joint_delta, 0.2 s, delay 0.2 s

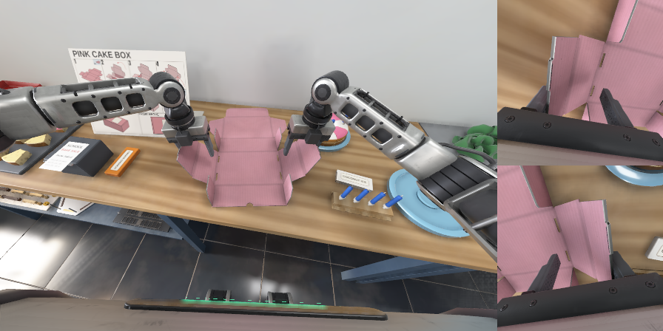R joints 56 30 -55 89 64 -100 44, 485 -144 81, -1 10 -99, 5 -99 -10, 70. L joints 82 43 -93 95 86 -77 55, 470 172 80, 1 -10 -99, 5 -99 10, 70. Torso joints 461. Base. Head 2 52. Camera 115 2 477, 62 2 -79, 3 -100 0

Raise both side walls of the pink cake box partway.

R518513503517520481509500 L516509508505512479495500 T501
